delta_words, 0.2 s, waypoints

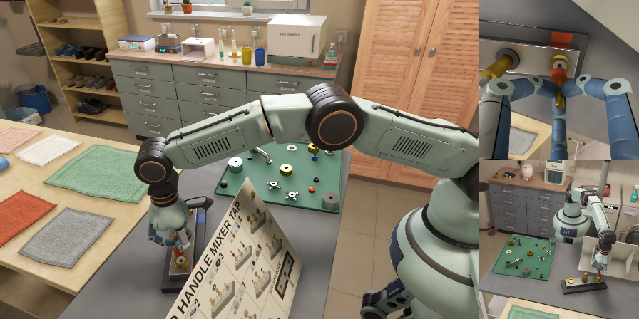R -183 611 503, 0 100 -1, -35 -1 -94, 4, tips 0 -10 131, 9 5 131, -9 5 132. Base. Camera 738, -3 59 81, 100 5 0

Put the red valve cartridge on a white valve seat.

R left 1 down 3 tipaway 0 close 4t500512491i483490485m517490485
